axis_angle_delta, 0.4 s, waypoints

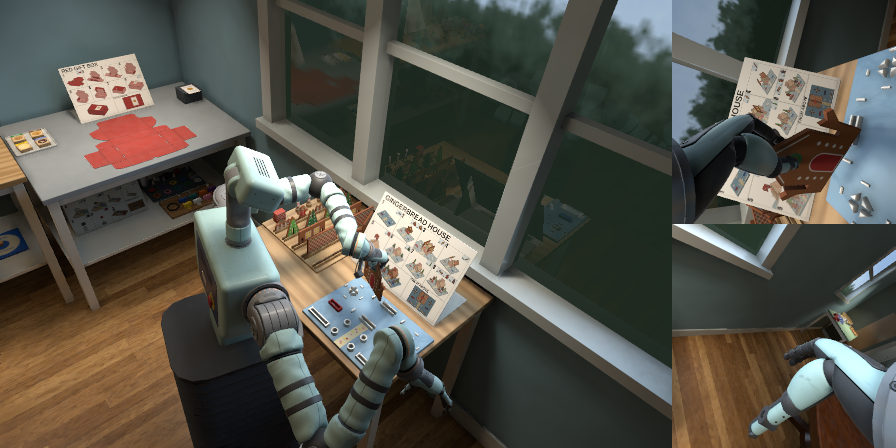R 307 -517 278, -1 0 -100, 70 -71 -1, 81, tips 13 -10 103, 18 89 104, 3 90 105. L 455 -17 196, 9 33 -94, -99 14 -4, 2, tips 13 -34 105, 18 -49 107, 3 -48 107. Base. Camera -182 -951 1297, 35 68 -64, 91 -42 5

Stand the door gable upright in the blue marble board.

right position: 0.0 0.0 0.0; rotation: 0.64 -0.69 0.33 0.1
left position: -4.7 -7.3 -3.0; rotation: -0.02 -0.03 1.00 18.9; gripper: 0.0; thumb: -0.1 -1.1 -0.4; index: 0.0 0.5 -0.1; middle: 0.0 0.4 -0.2
base: 0.0 0.0 0.0
